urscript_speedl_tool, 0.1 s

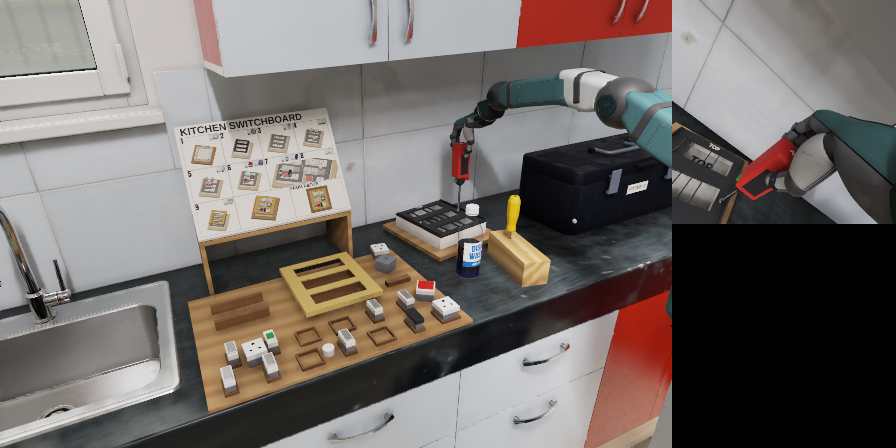R 364 390 1328, -5 98 17, -32 -18 93, 37, tips 14 21 124, 21 73 126, 4 73 125. Base. Camera 652, -2 42 91, 100 6 0

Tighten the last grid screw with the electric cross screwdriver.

speedl(in_tool([0.000, 0.000, 0.000, 0.00, 0.00, 0.00]), a=5)
rq_move(198)
set_thumb([0.000, -0.010, 0.010])
set_index([0.000, 0.010, 0.005])
set_middle([-0.008, 0.005, 0.010])
set_base([0.000, 0.000, 0.00])
